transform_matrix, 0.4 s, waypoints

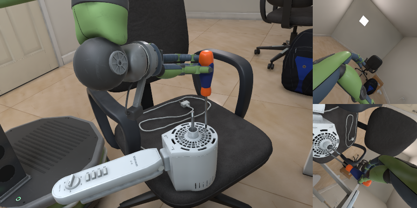R 40 -808 776, 70 -69 -18, 66 72 -23, 21, tips 27 49 145, 24 87 145, 6 82 147. L 532 -87 1014, 38 -88 -27, -92 -36 -12, 118, tips 15 27 141, 23 -110 144, 6 -110 144. Camera -432 -980 987, 72 47 -52, 50 -86 -10
right matrix: -0.293 0.655 0.696 0.040 -0.044 0.718 -0.694 -0.808 -0.955 -0.234 -0.182 0.776; gripper: 0.021; thumb: 0.027 0.049 0.145; index: 0.024 0.087 0.145; middle: 0.006 0.082 0.147
left matrix: -0.005 -0.924 0.381 0.532 -0.295 -0.363 -0.884 -0.087 0.955 -0.117 -0.271 1.014; gripper: 0.118; thumb: 0.015 0.027 0.141; index: 0.023 -0.110 0.144; middle: 0.006 -0.110 0.144

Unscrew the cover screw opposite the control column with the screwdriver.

right matrix: -0.265 0.948 0.174 0.039 0.129 0.214 -0.968 -0.795 -0.955 -0.235 -0.179 0.780; gripper: 0.006; thumb: 0.028 0.089 0.131; index: 0.023 0.063 0.142; middle: 0.006 0.066 0.142
left matrix: -0.005 -0.925 0.381 0.532 -0.295 -0.363 -0.884 -0.087 0.956 -0.116 -0.271 1.014
